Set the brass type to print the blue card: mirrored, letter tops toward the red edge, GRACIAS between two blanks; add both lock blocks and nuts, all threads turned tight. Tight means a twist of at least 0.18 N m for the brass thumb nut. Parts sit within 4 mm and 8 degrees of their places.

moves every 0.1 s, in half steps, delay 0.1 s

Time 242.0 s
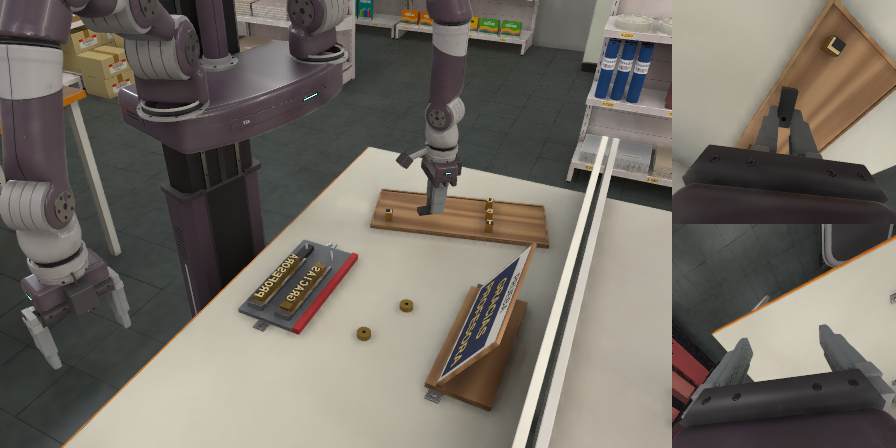C535 R408645386500600500568500573094e413528422 L546673510500600500472500596019e539546515

L395498440500452500500
L395498440499452503500
L394496438499454503500
L394496438498454501500
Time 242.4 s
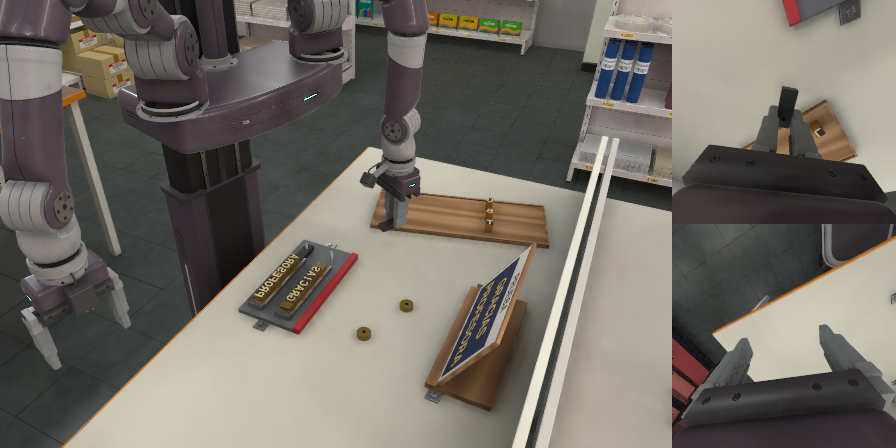C535 R407645386500600500568500573094e413528422 L522673497501600501440500580019e518546503

L394498438498454501500
L395500440497454502500
L403504445497458502500
L418508454499464503500
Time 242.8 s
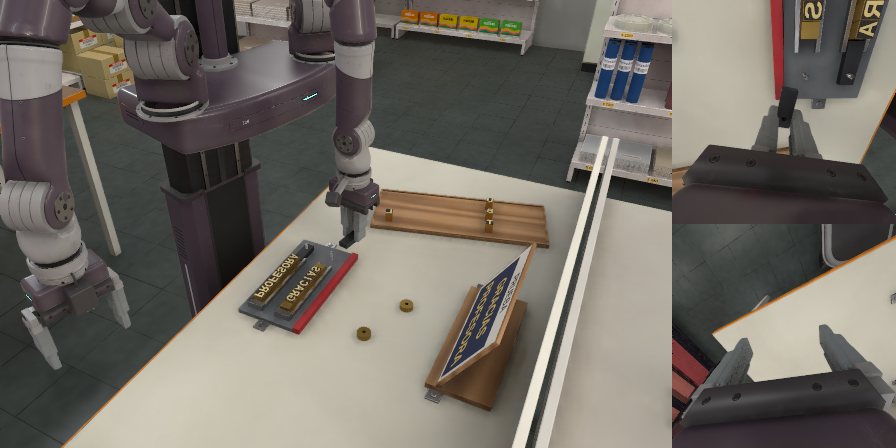C535 R408645386500600500568500573094e413528422 L500673485501600500417501556019e498547493

L445512468499476503500
L471512483498488501500
L489506493
hold
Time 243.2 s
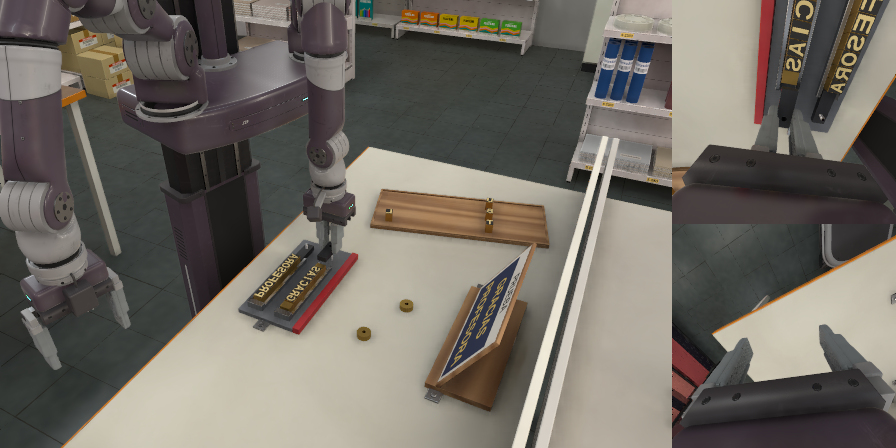C535 R408645386500600500568500573094e413528422 L492676480501600501411500546019e492549489

L500500500498500501500
hold
L499498503
hold
hold
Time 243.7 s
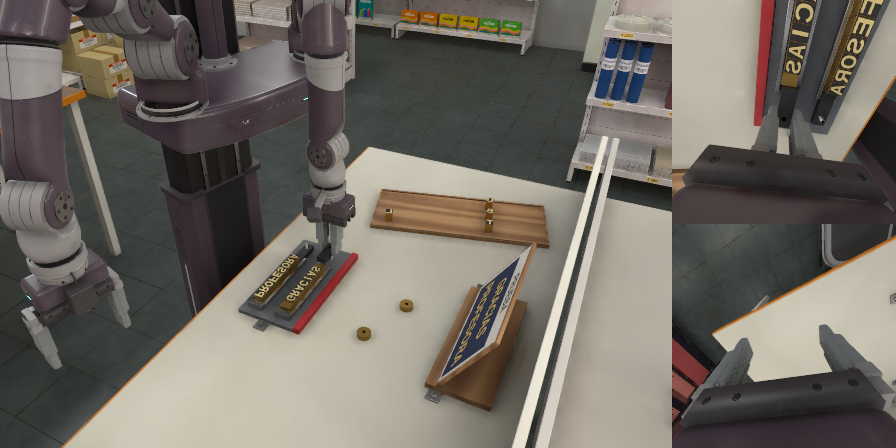C535 R408645386500600500568500573094e413528422 L492676480500600500411500546019e492549489

L503500505
L505500509
hold
hold
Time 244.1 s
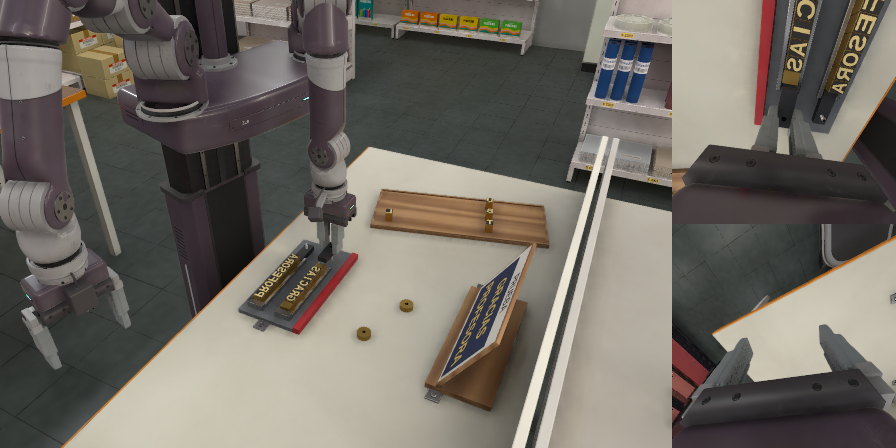C535 R408645386500600500568500573094e413528422 L493676481500600500411500546019e492549490

L499502503
L499508503
L500510504
L500510504
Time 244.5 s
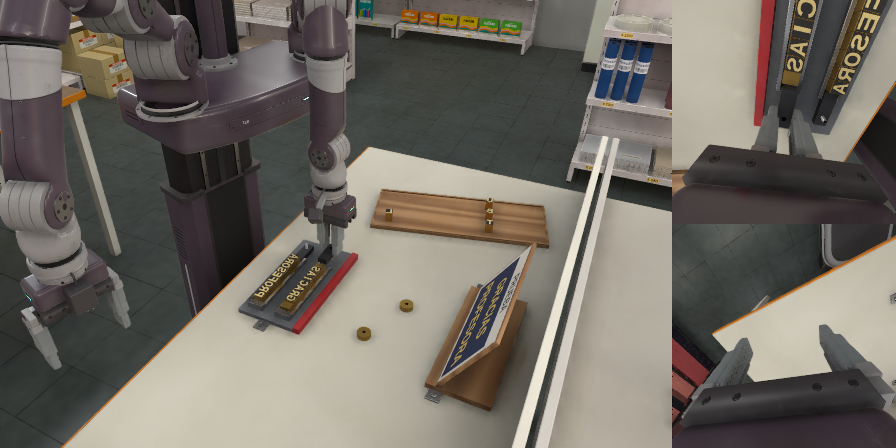C535 R408645386500600500568500573094e413528422 L492678480500600500411500546019e492551490

L500510504
L500510504
L500510504
L500510504
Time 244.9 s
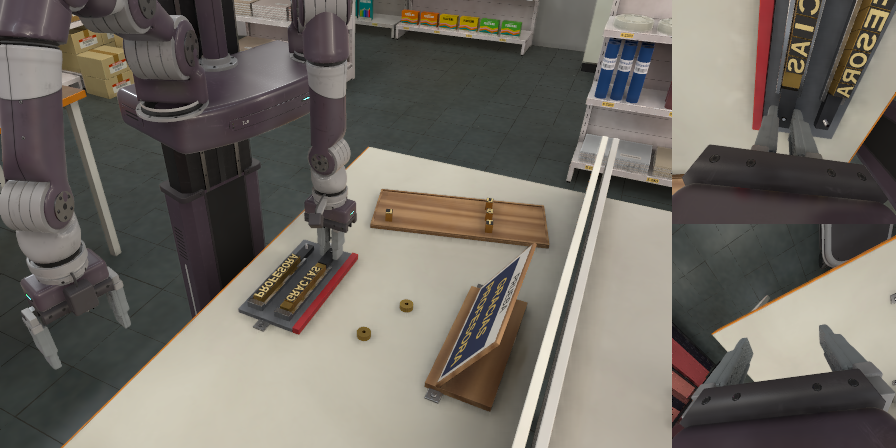C535 R408645386500600500568500573094e413528422 L493680480500600500411500546019e492554490

L500510504
L500510504
L500508504
L500510504
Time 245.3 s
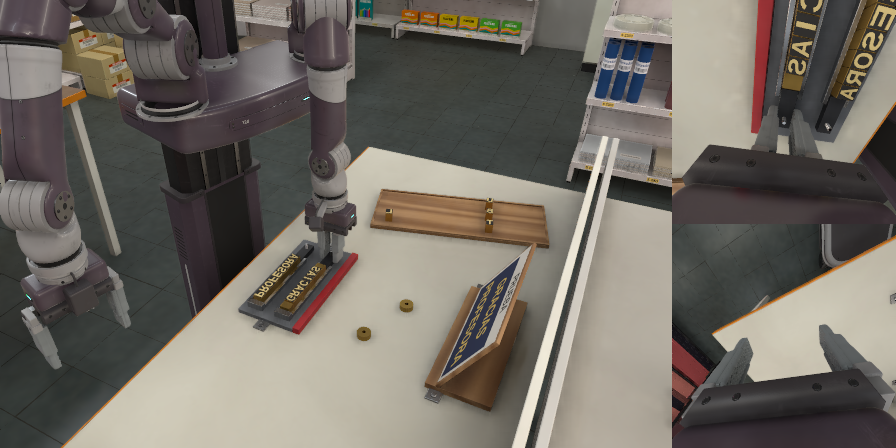C535 R408645386500600500568500573094e413528422 L493682480500600499411501546019e492555491

hold
L501498502500500500500
hold
L499500503
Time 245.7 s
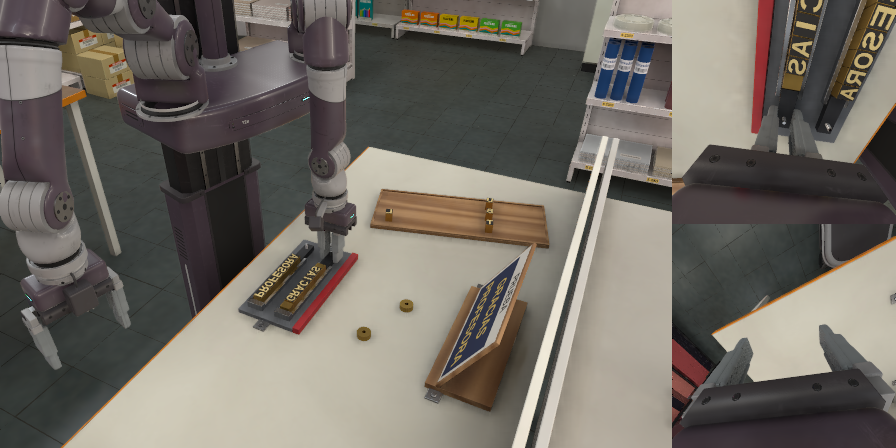C535 R408645386500600500568500573094e413528422 L493682480500600499411500546019e492555491

L500498504500500500500
hold
hold
L500500504
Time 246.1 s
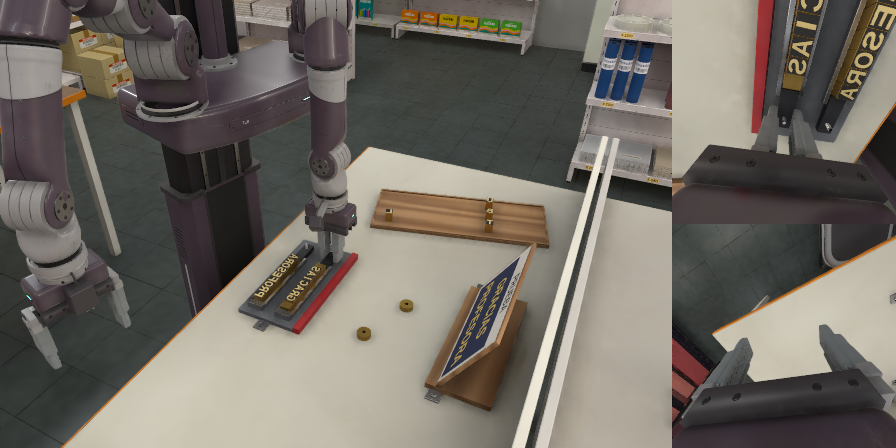C535 R408645386500600500568500573094e413528422 L493682480500600499411500546019e492555491

L500502504502496499500
L500504504503494501500
L500506504500502500500
L499506506500510500500
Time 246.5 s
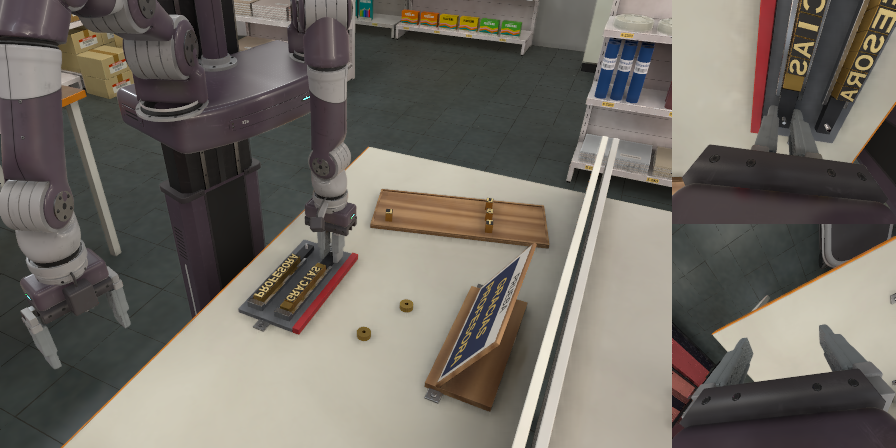C535 R407645386500600500568500573094e413528422 L493682480500600499411500545019e493555491

L499506506502504499500
L500508504503494501500
L500510504
L501510506502500499500
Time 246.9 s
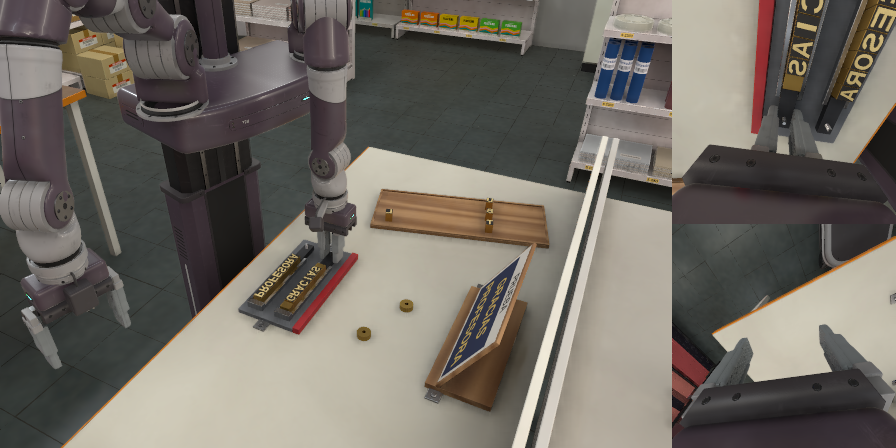C535 R407645386500600500568500573094e413528422 L493682480500600499411500545019e492555490

hold
L500512507503502501500
hold
L501498502500500500500
L502500503500498500500
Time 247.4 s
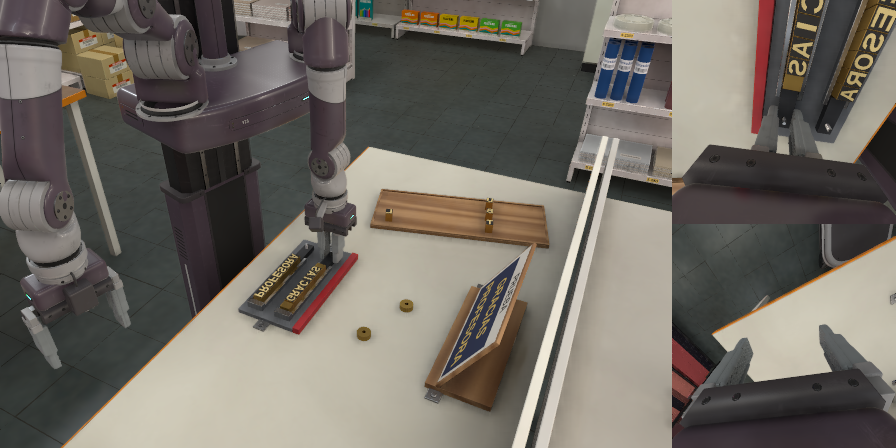C535 R407645386500600500568500573094e413528422 L493682480500600499411500546019e492555490

hold
hold
hold
hold
L504500502500498500511
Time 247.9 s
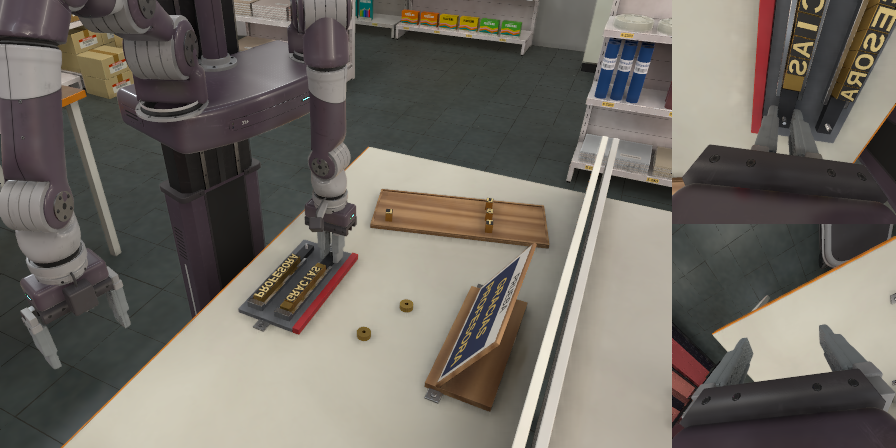C535 R407645386500600500568500573094e413528422 L493682480500600499411500545019e492555490

hold
L502498503
L500494504
L499484503
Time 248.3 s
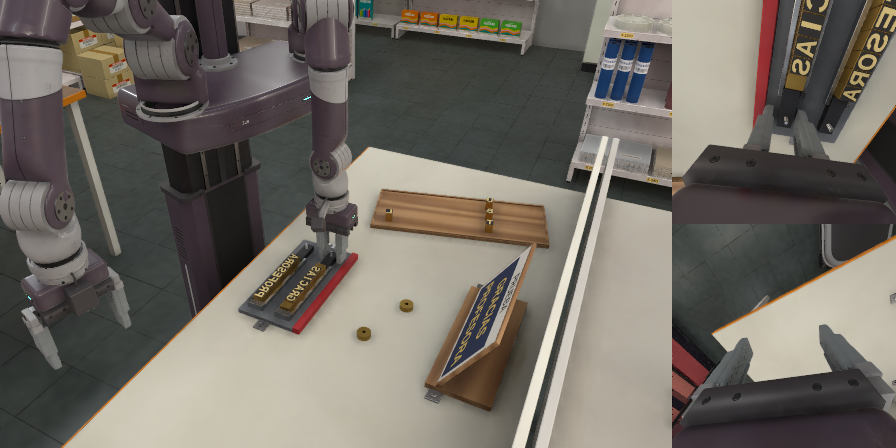C535 R408645386500600500568500573094e413528422 L493681480500600500410500544030e493555490

L499474503
L501466502
L506462499
L522470482
